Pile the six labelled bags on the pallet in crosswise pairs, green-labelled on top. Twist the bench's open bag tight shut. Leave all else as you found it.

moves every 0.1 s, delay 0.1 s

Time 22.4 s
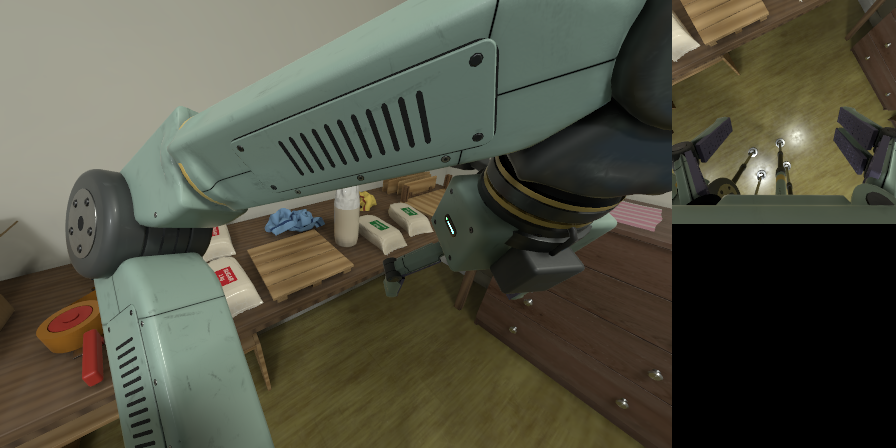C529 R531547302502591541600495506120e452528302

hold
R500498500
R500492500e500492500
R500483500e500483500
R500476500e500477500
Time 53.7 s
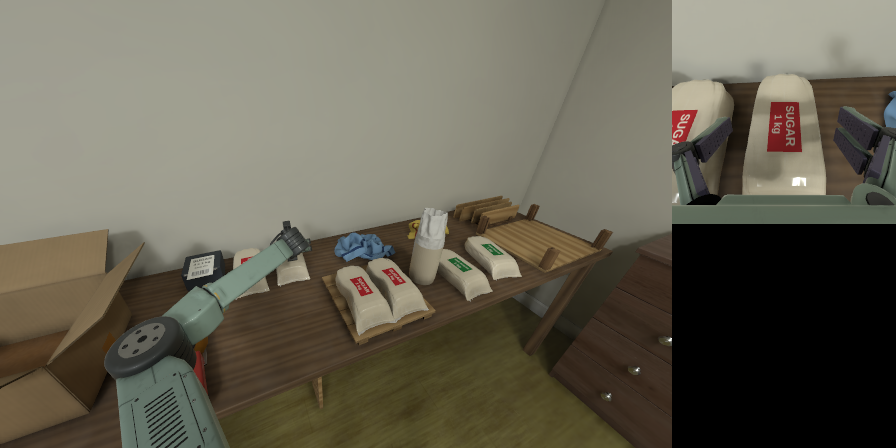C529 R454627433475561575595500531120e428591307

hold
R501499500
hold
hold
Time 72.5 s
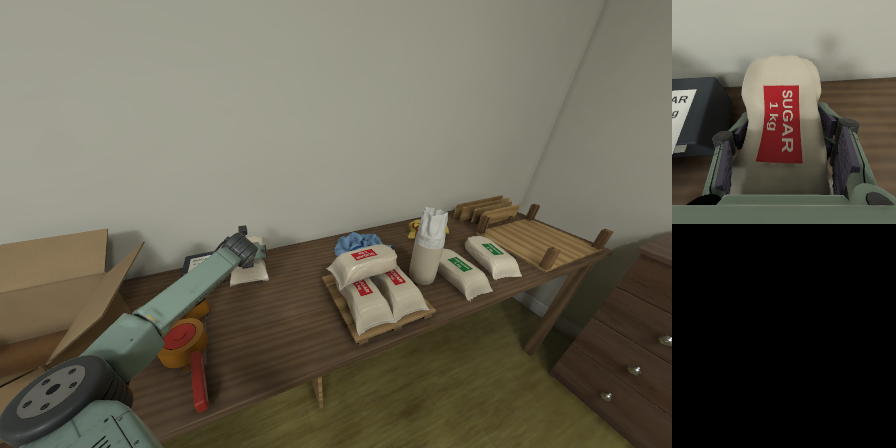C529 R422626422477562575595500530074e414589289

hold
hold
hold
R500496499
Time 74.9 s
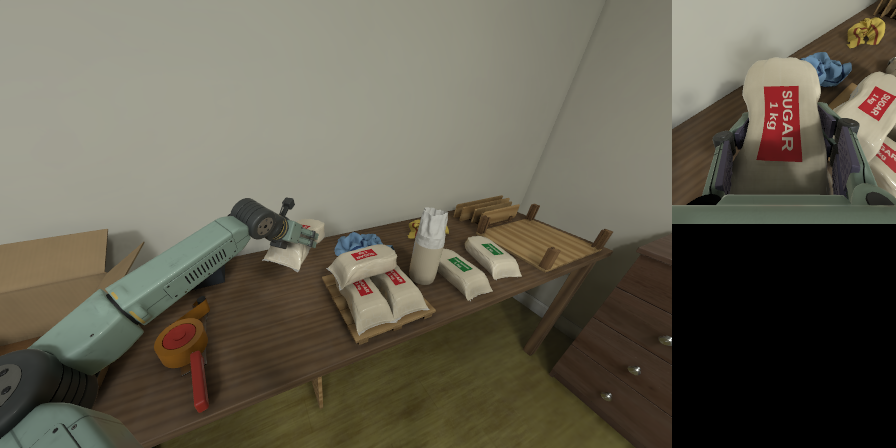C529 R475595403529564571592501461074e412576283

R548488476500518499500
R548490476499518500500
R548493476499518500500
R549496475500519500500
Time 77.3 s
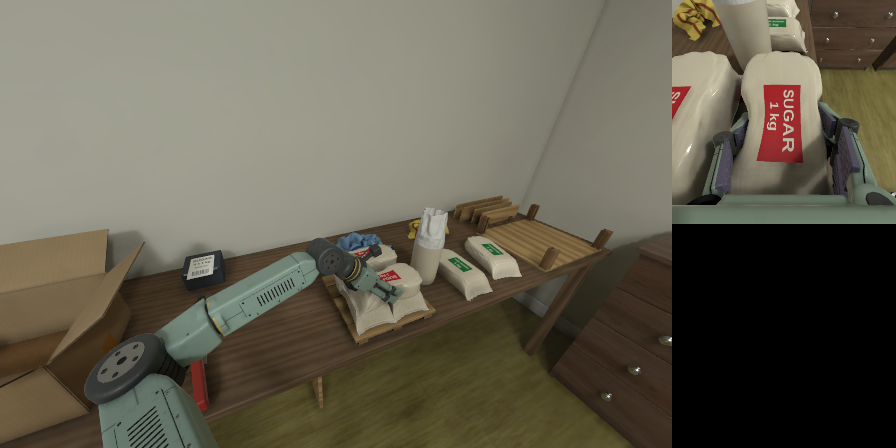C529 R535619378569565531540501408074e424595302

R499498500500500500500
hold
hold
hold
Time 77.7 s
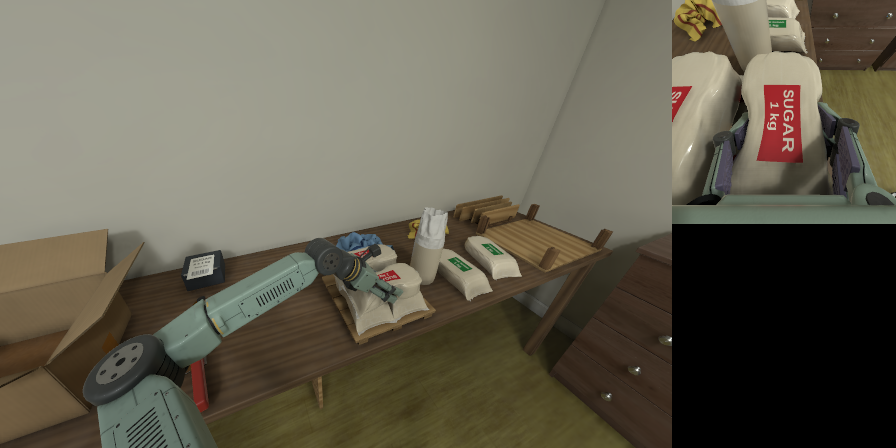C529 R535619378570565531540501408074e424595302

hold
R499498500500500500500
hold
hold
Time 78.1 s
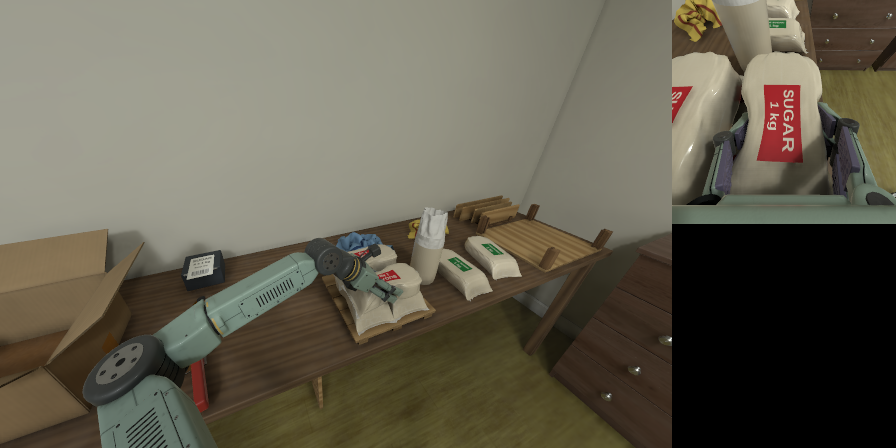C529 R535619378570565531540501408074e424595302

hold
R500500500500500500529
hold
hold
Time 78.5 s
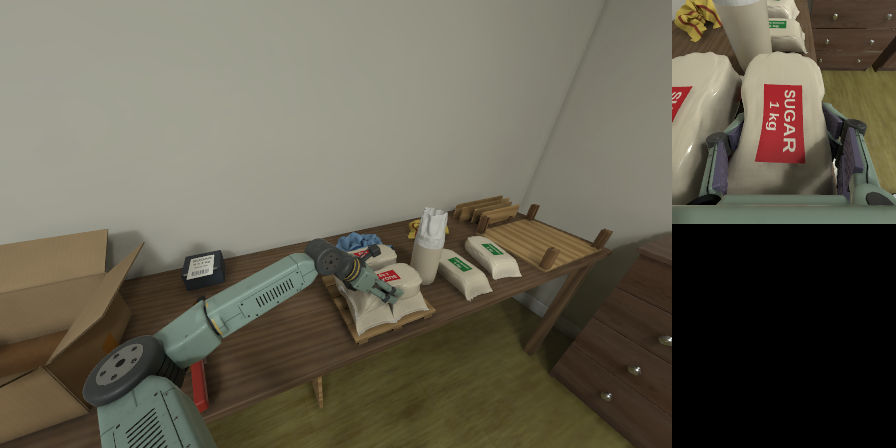C529 R535619378570564531540501408086e424596301

hold
hold
hold
R501499500499500501500
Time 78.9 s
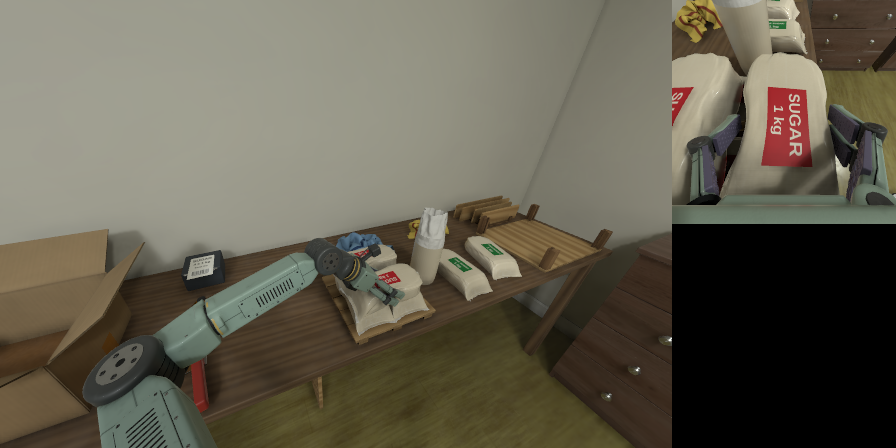C529 R535619378570564531540501408103e424595302

R501494500
R501487500499500500500
R500480500499500500500
R500473500
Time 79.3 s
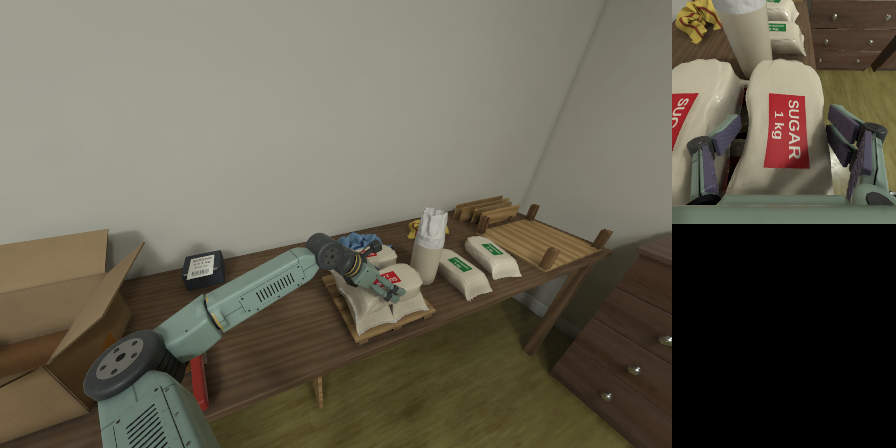C529 R535615378569565530540500408103e424593302

R500471498500498500500
R499473495500494500517
R496482491500489500500
R494490488500485500500
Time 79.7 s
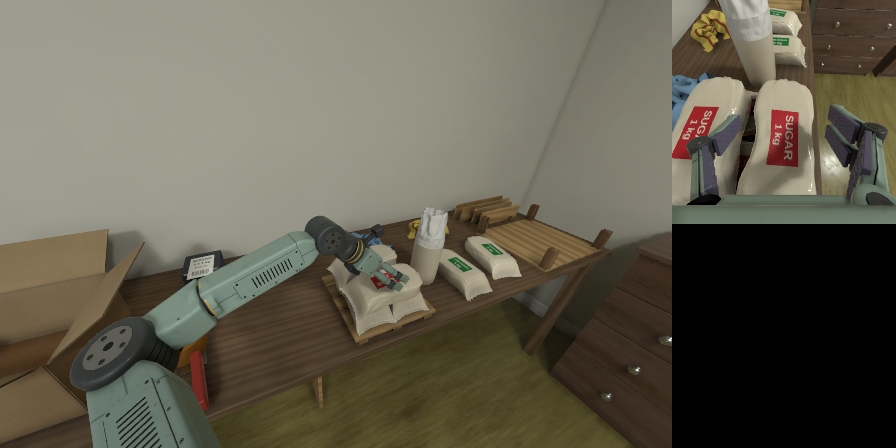C529 R535603376567566535546500411105e424586303

R493496486499483500500
R493499486499483500500
R493500486500483500500
R493500485500483500500
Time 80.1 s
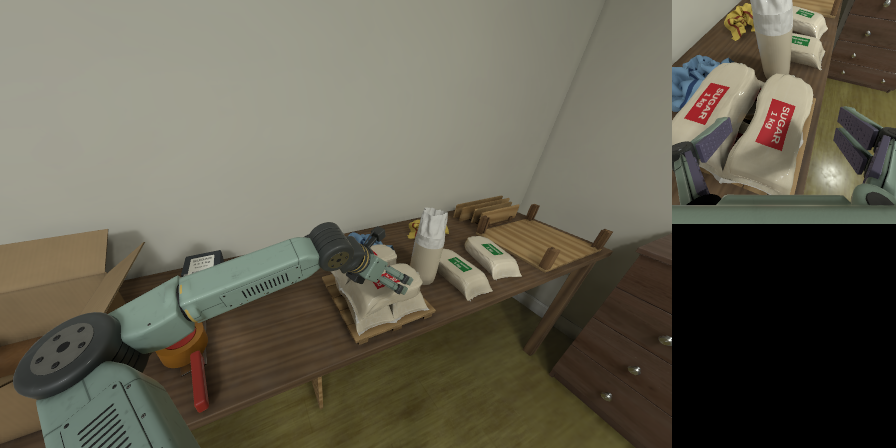C529 R532602370556566550567500425120e419576297

R492499484499482500500
R492498484499482500500
R492497485499483500500
R493496486499485500500
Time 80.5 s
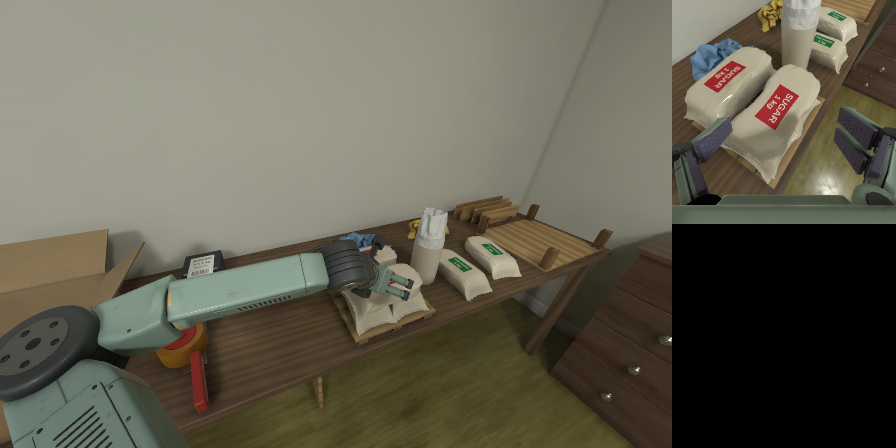C529 R529601364543566561582499443120e418569294

R494496489500488500500
R496496493500492501500
hold
hold
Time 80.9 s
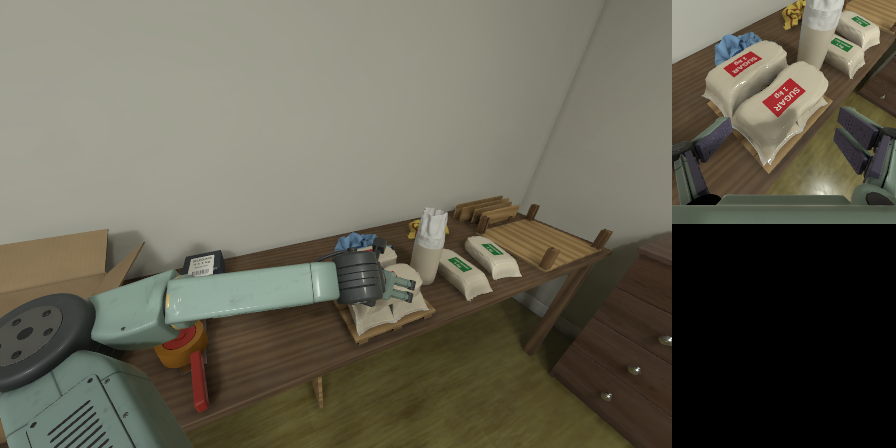C529 R526600359531566568591499459120e420563294

R500500500500500500500
hold
hold
hold
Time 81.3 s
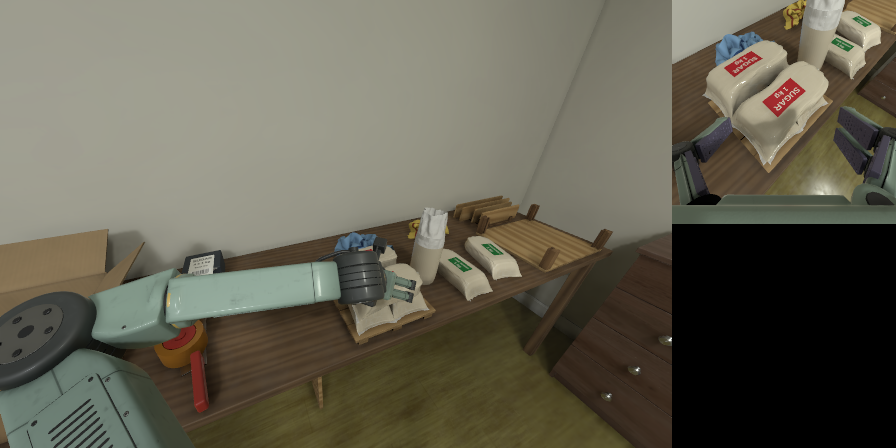C529 R526599359530566568591500460120e420563294

hold
R500501500
R500502500
hold
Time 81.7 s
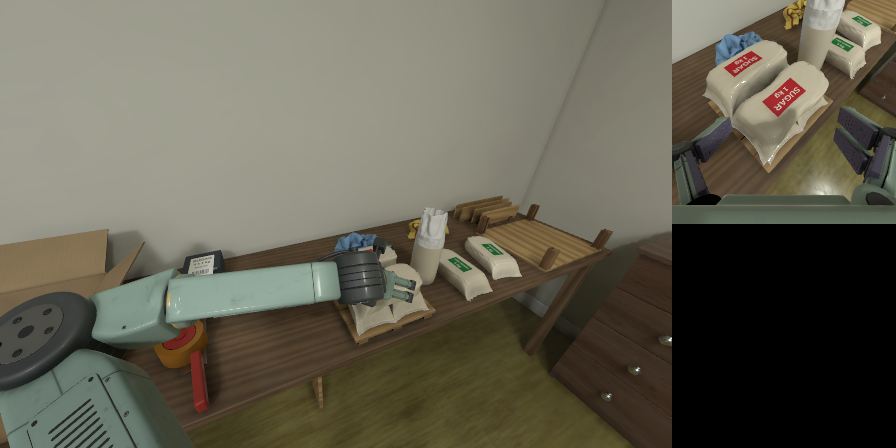C529 R526600359530566568591500460120e420563294

hold
hold
hold
B500498500
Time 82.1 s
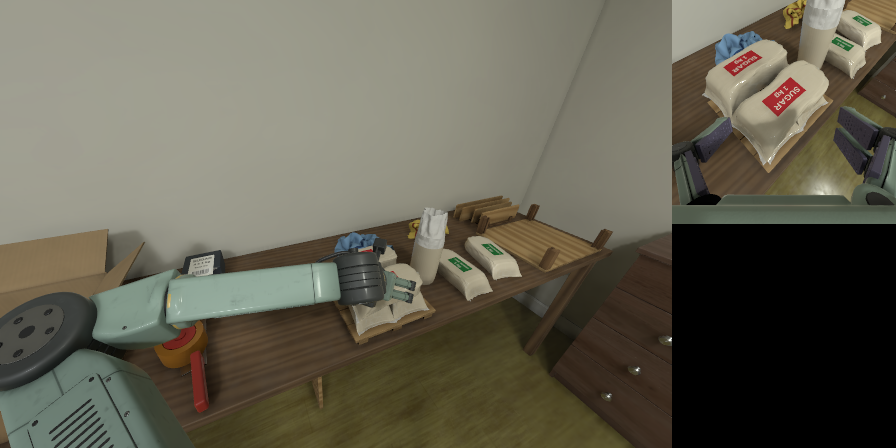C529 R526600359530566568591500459120e420563294

B499494500
B499491501
B499488501
B499485502
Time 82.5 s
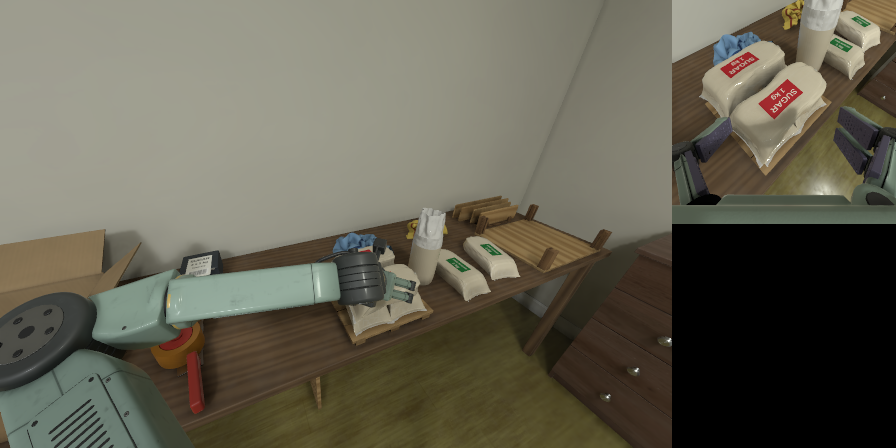C529 R526600359530566568591500459120e419563294

B498482502
B498479502
B498477502
B497474502
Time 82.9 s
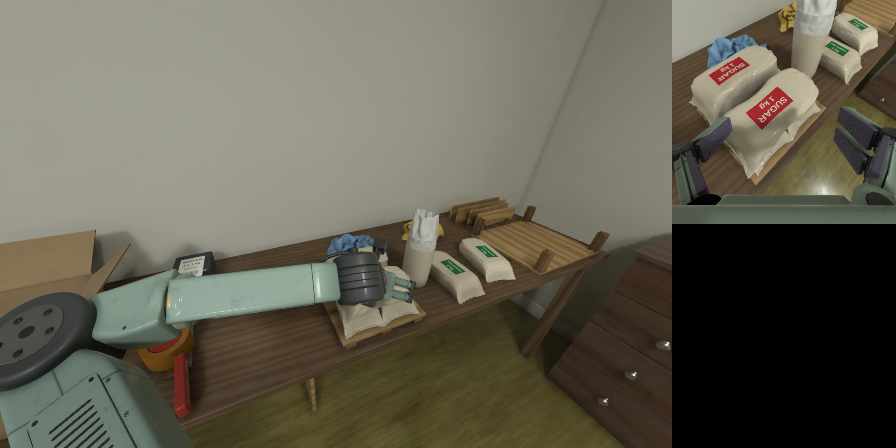C529 R526600359531566568591500459120e420563294

B497471503
B497469503
B497466503
B496464503
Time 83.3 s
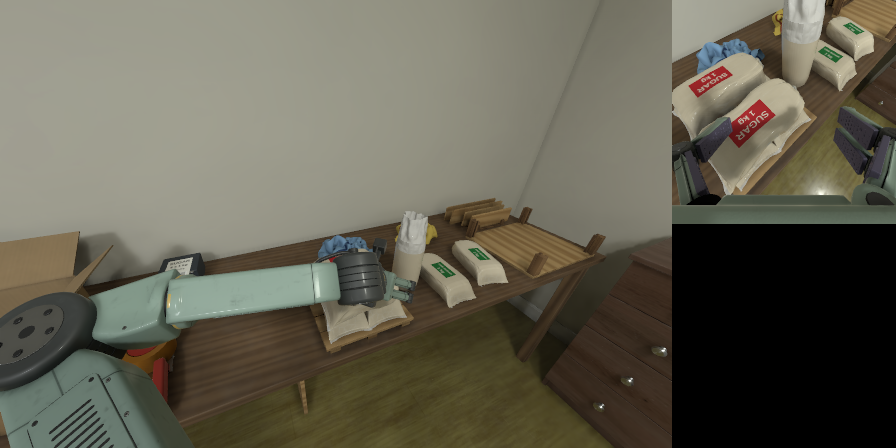C529 R526600359531566568591500459120e418563293

B496462504
B496462504
B496459504
B496458504
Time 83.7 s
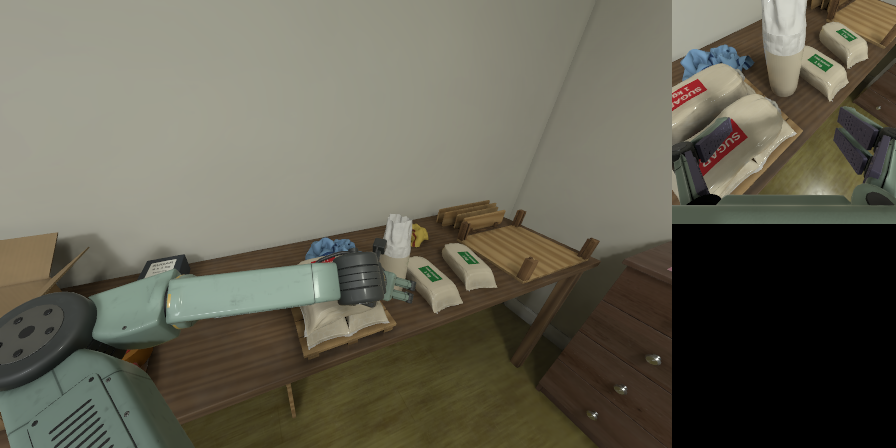C529 R526600359531566568591500460120e418563293

B496456504
B496456504
B496456504
B496455504
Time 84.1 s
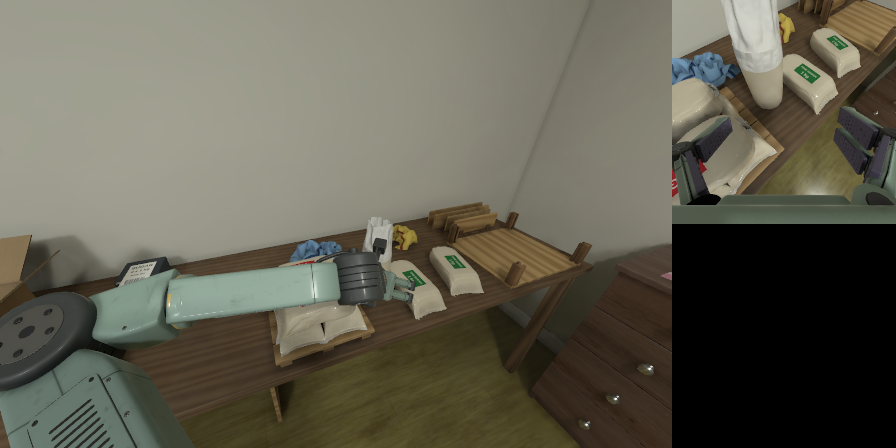C529 R526600359530566568591500459120e418563293

B495455505
B495454505
B496454504
B496455504
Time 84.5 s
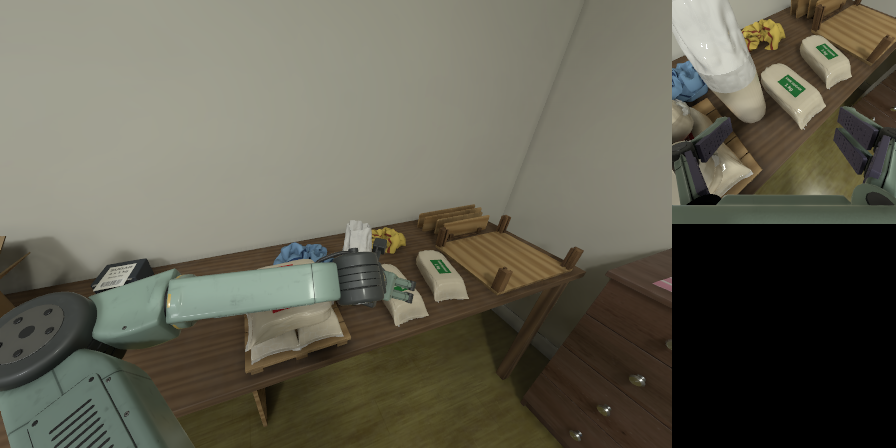C529 R526600359530566568591500459120e418563293

B496456504
B495457504
B496459504
B496460504
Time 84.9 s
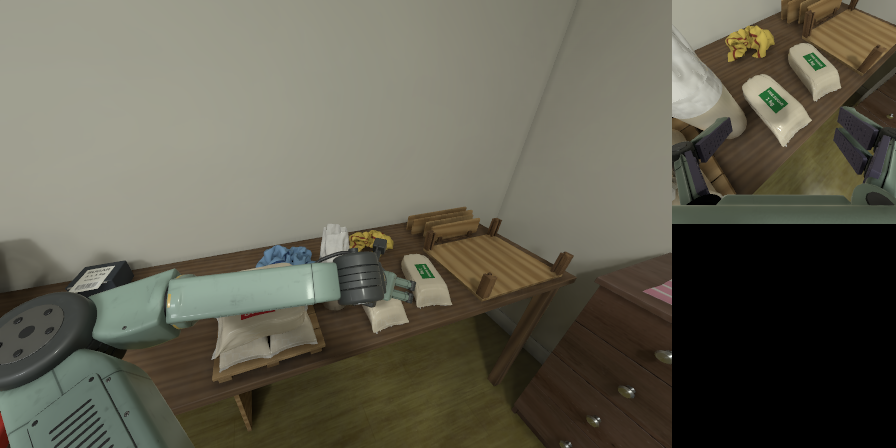C529 R526600359530566568591500459120e418563293

B496462504
B496463504
B497465503
B497466503
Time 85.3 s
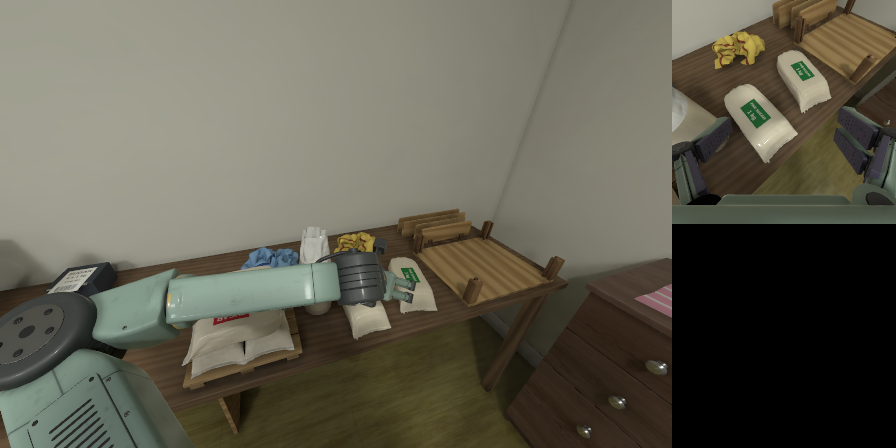C529 R526600359530566568591500460120e418563294

B497469503
B497471503
B497474502
B498476502
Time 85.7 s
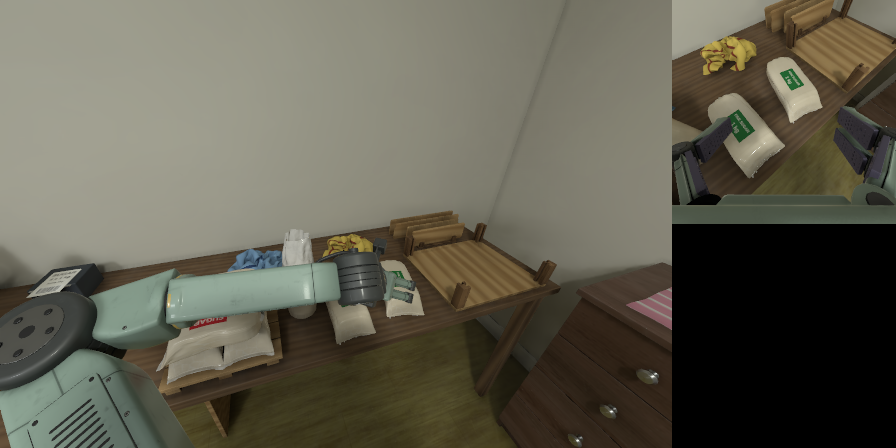C529 R526600359530566568591500460120e419563294

B498479502
B498482502
B498485501
B499489501
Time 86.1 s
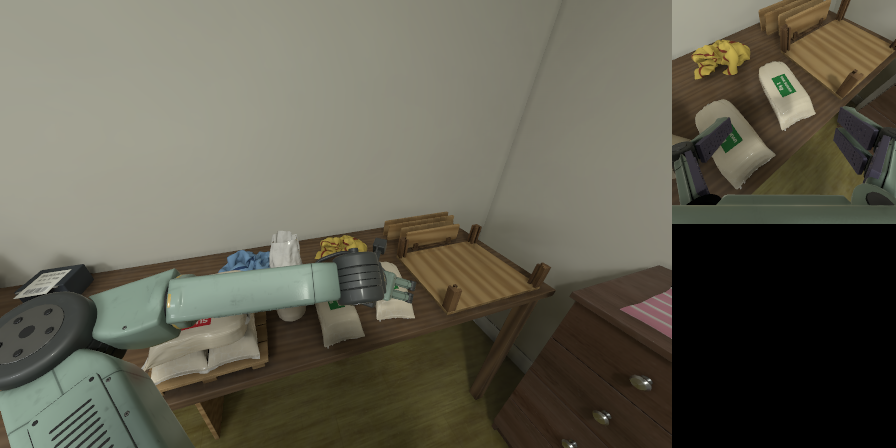C529 R526600359530566568591500460120e419563294

B499492501
B500495501
hold
hold
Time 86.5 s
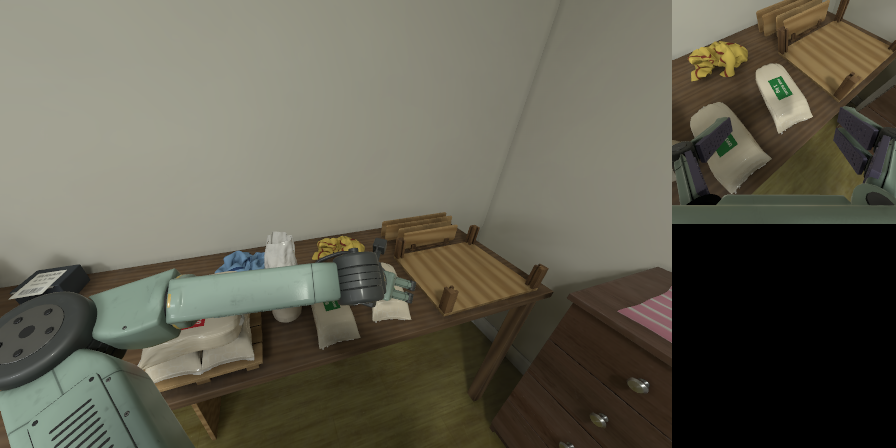C529 R526600359530566568591500460120e420563294

hold
hold
hold
R494504503500496500500
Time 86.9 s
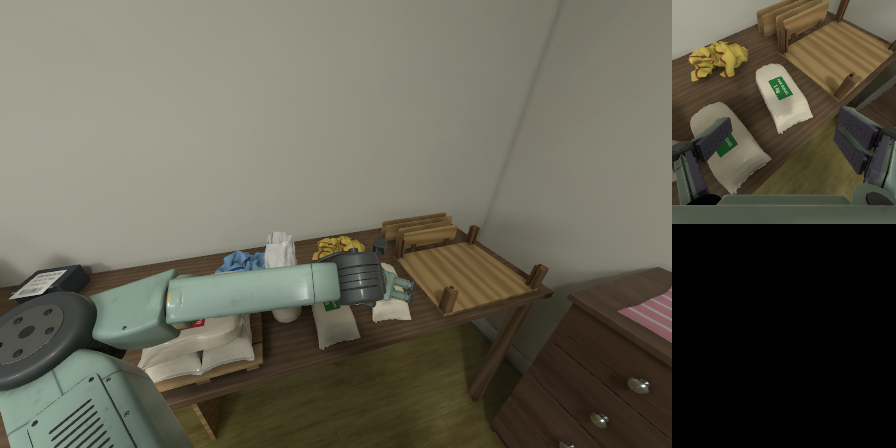C529 R526600359530566568591500460120e420563294

R488508506500492500500
R482513509500488500500
R476517512500484500500
R472519513500482500500
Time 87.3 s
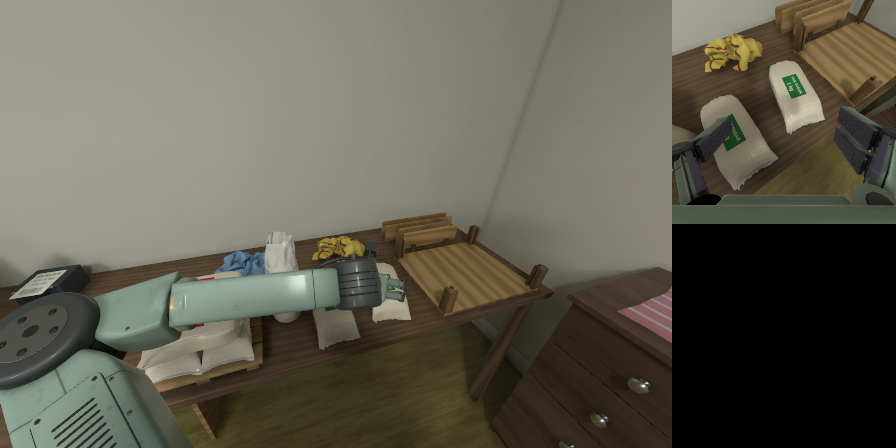C529 R520604362521566572596500473120e420564294

R472519513500482501500
R473520513500481501500
R473522513500481500500
R473522513500482500500
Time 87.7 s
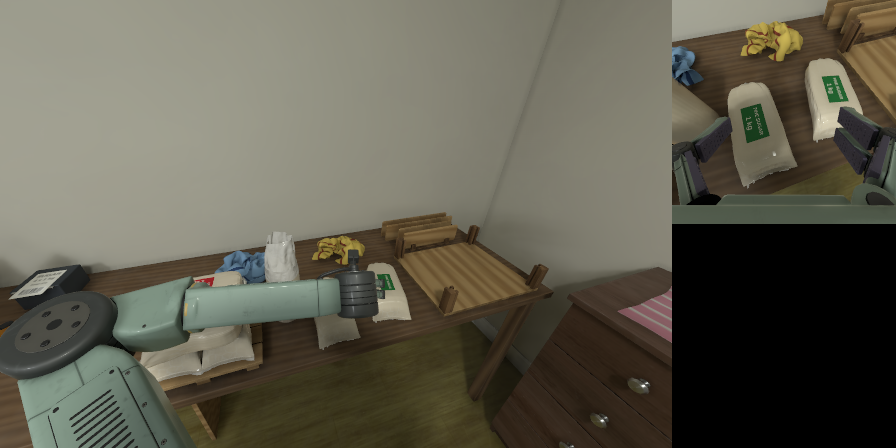C529 R508613368500566575600500500120e421566296

R474522512500483501500
R480520509500487501500
R486519506500490500500
R491516504500494500500e504504505
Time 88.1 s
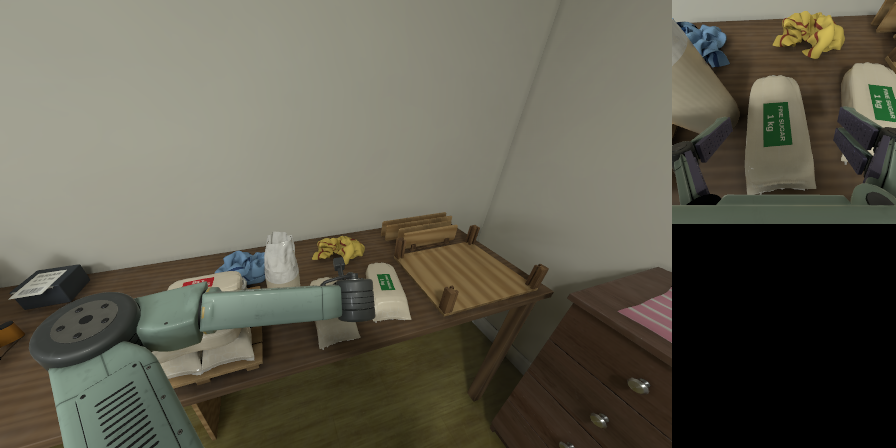C529 R498622373483567573597500522120e423570300

R496514502500497500500
R498508501
R500504500
hold
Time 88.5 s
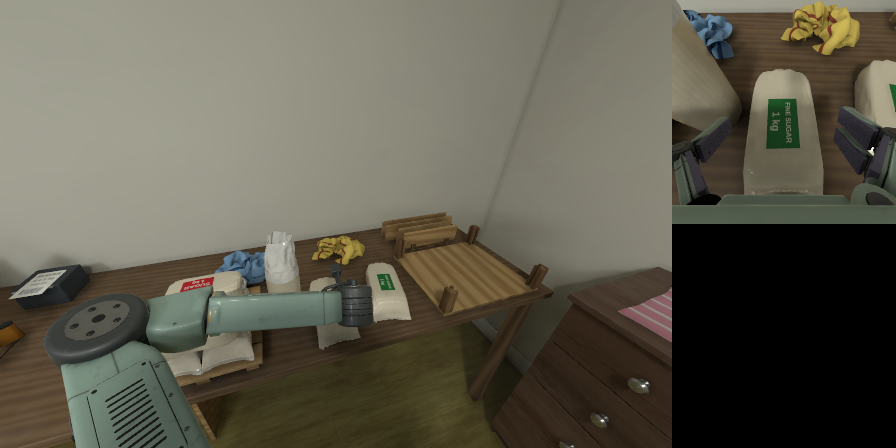C529 R496627374480566572596500527120e423572301

hold
R500500500
hold
R499501500500499500493
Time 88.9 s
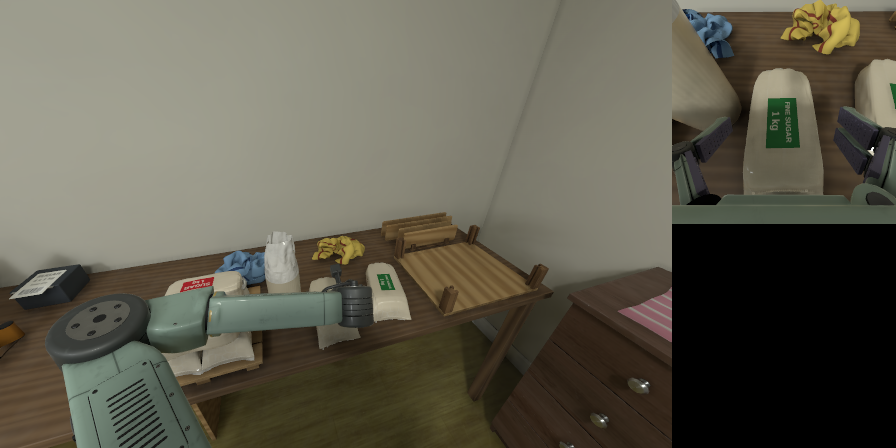C529 R496627374480567572596500526120e423572301

R498506503
R498513506499498501500
R497520508
R497524509500499500500
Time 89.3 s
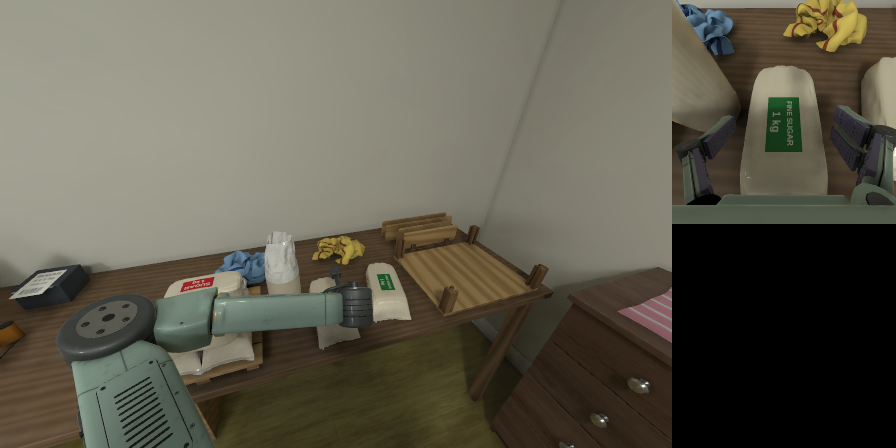C529 R495631375478567571596501529113e424574302

R497522508
R498517506
R498514505
R499511504
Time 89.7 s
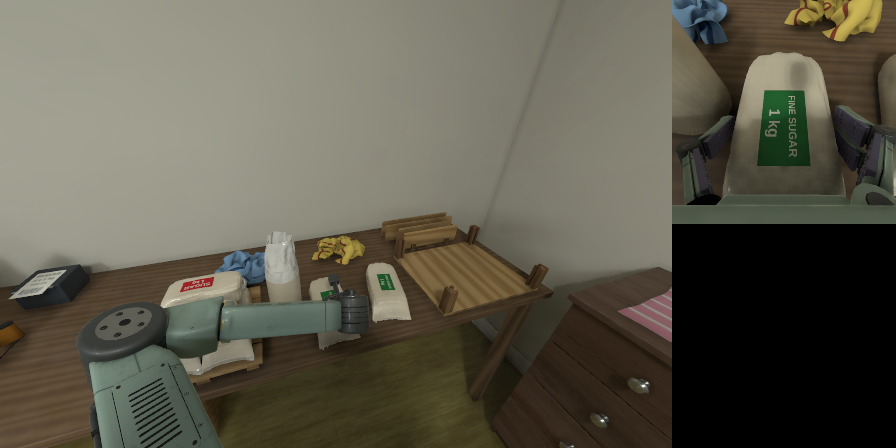C529 R494640379478567571596500529113e425579304

R500506503
hold
R499500500
R499500499500500500460
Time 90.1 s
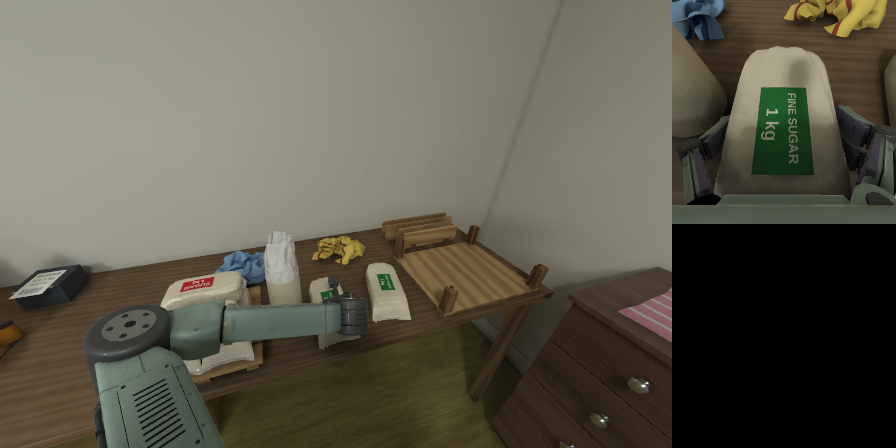C529 R494642380478567571596500529113e425581304

R500500500500500500460
R500500500500500500460
R500500500500500500463
hold
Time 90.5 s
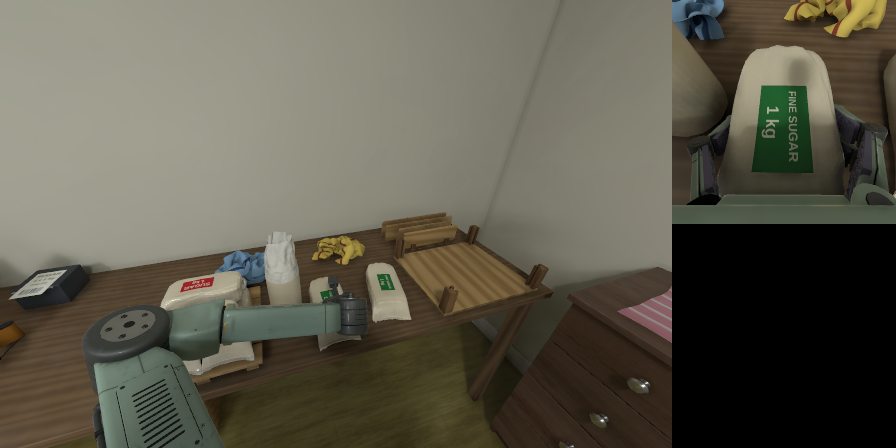C529 R494642380478567571596500529101e425581304

R499502501
hold
hold
hold
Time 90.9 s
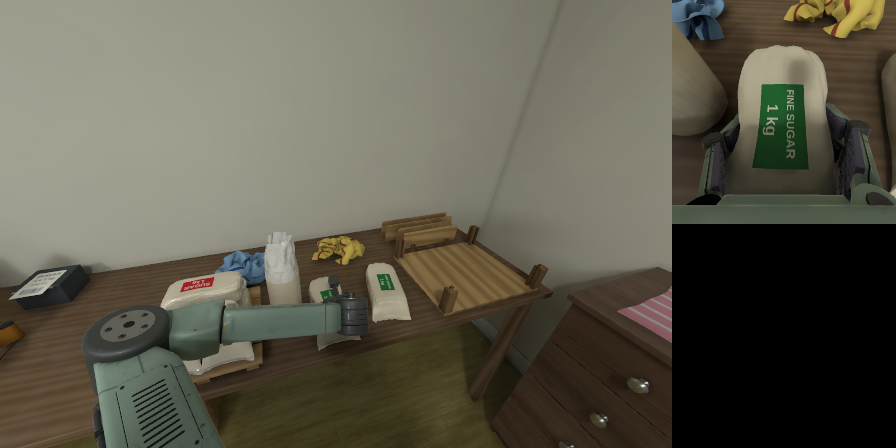C529 R494642379478567571596500529085e425581304

hold
hold
hold
R498502502
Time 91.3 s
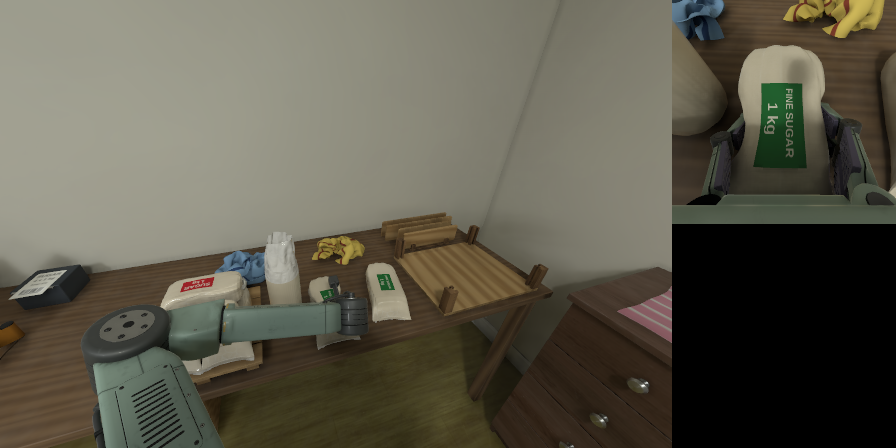C529 R494641379479567571596500529077e425581304

R498498502500500501491
R498493502
R498488502
R499482501501500500497e498487497
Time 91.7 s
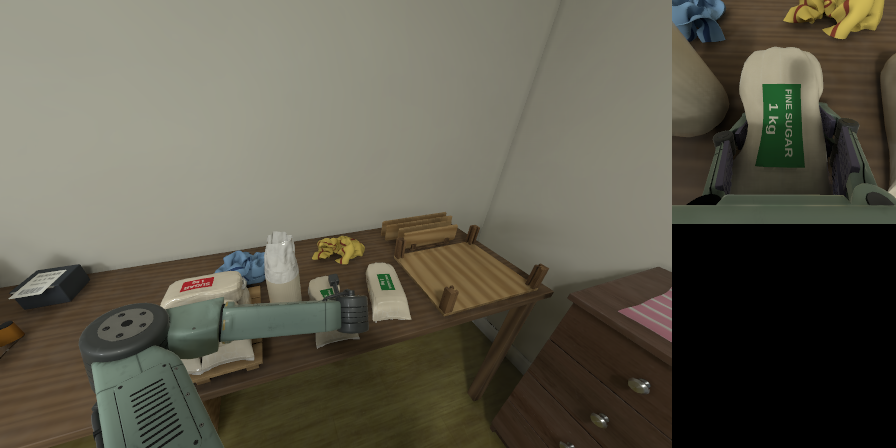C529 R494640379478567571596501529073e425580304

R502475499
R505468497
R506471496500501501500
R506478495500502501495
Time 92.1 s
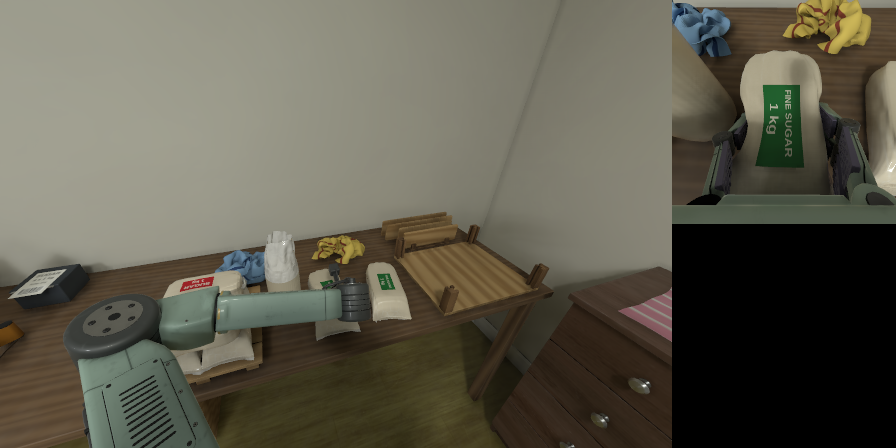C529 R495630379479567571596500529075e425574303

R504488497
R502494499501500500500
hold
R500498499
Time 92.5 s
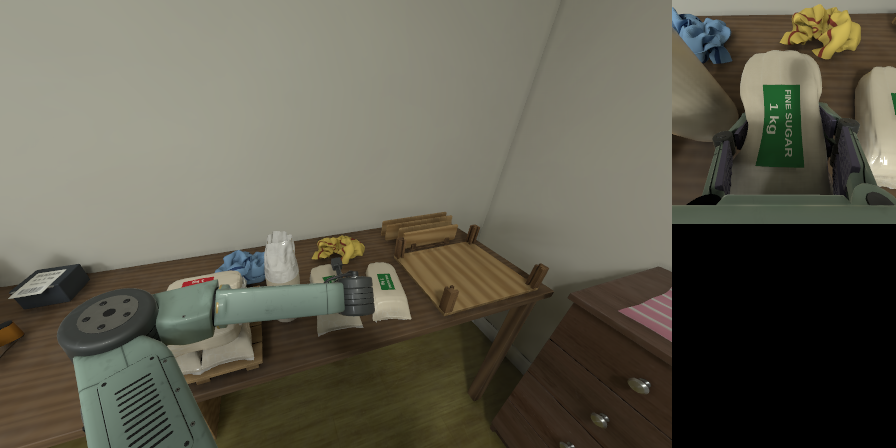C529 R496626378479567571596501527074e425572303

hold
hold
hold
hold
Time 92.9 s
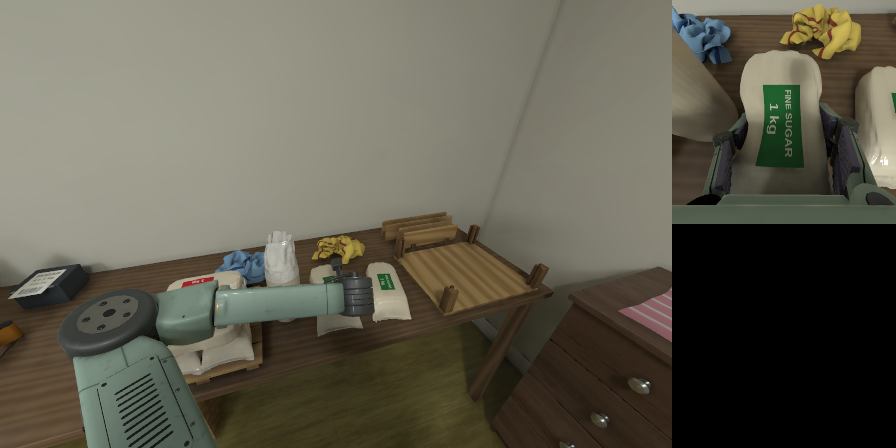C529 R496626378479567571596501527074e425572303

hold
R500497499
hold
hold
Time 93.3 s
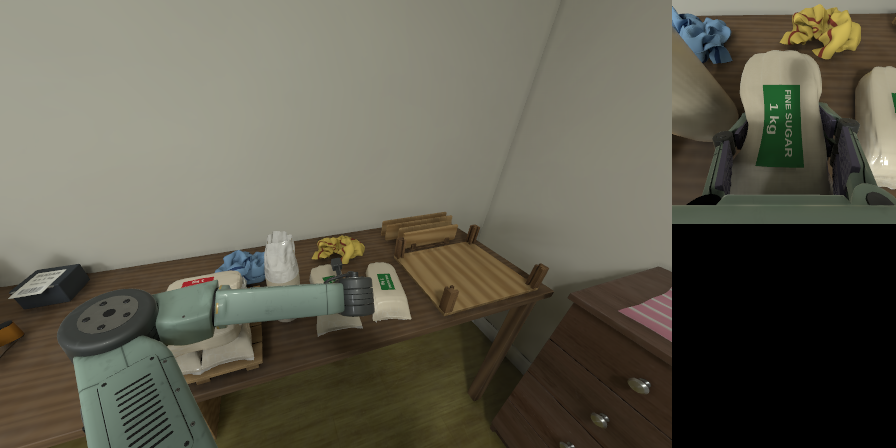C529 R496626378479567571596501527074e425572303

hold
R504487496500501500500
R509475493501502500500
R514462488501503501500e503478500
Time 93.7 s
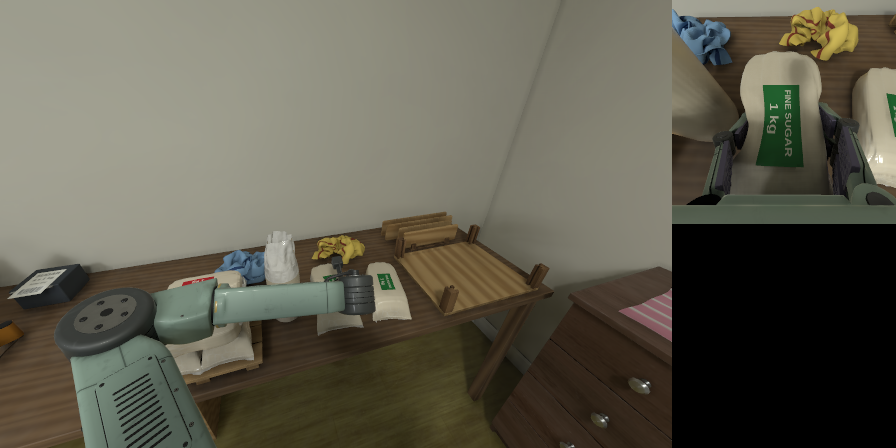C529 R497623377480567572596500526074e425571303

R516454485500504501500e504474499
R515447485500504501500e503472496
R512447484501504500500e502474492
R507445484501503500500e500475489
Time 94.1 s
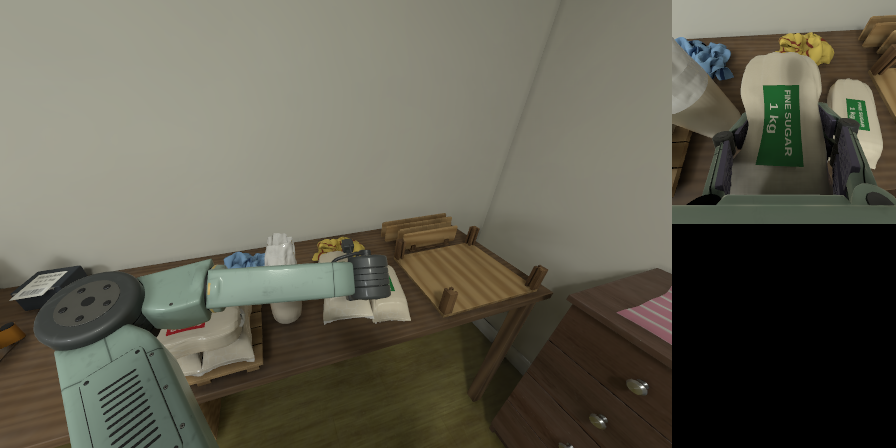C529 R504605371484566573598501521074e426563302

R503444484501503501500e499476487
R497443485e497478484
R491445485500501500500e494482481
R483449486e490487478
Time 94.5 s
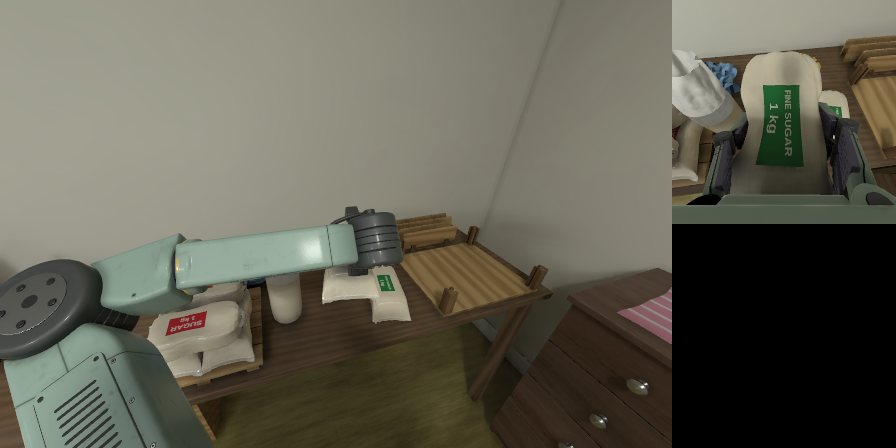C529 R504582365487566574599501517074e426552296

R476450486501500501500
R467456487501499501500
R460462489501498500500
R453471491500497500500
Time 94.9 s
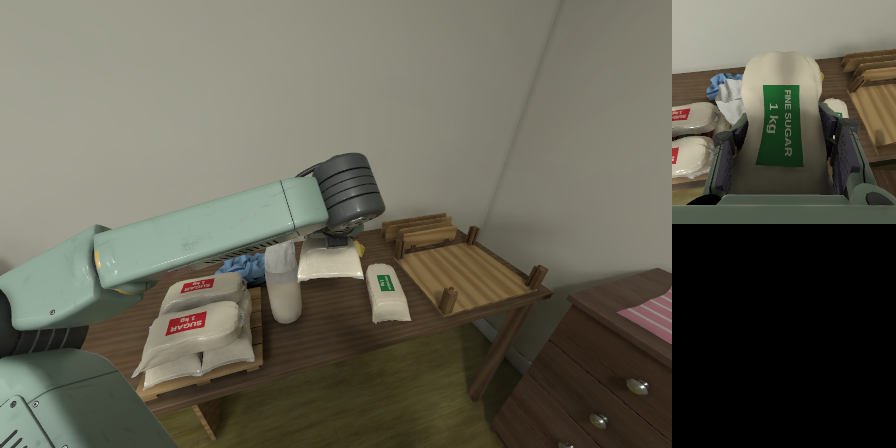C529 R493563359487565574599501516074e420549285

R447479492500497500500
R446489493501497500500
R445496494501496500500
R445503495500496501500e484526470
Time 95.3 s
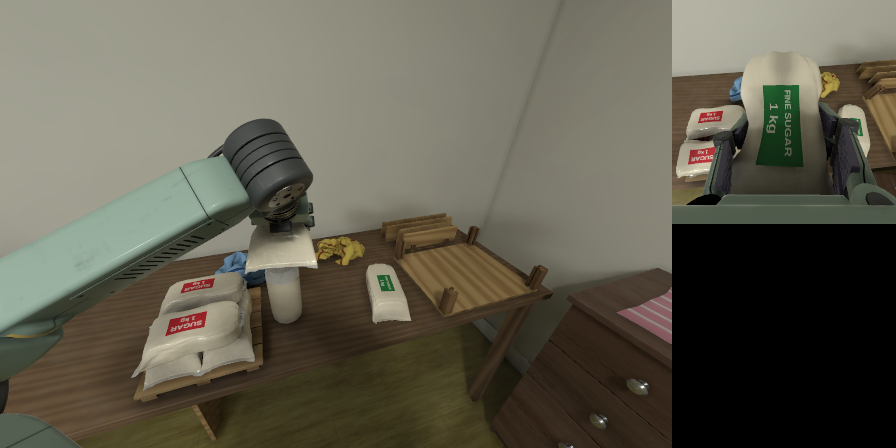C529 R470556356484565574598501520074e412556271

R445508496500496501500
R446513496500497500500
R448517497500497500500
R450520497500497500500
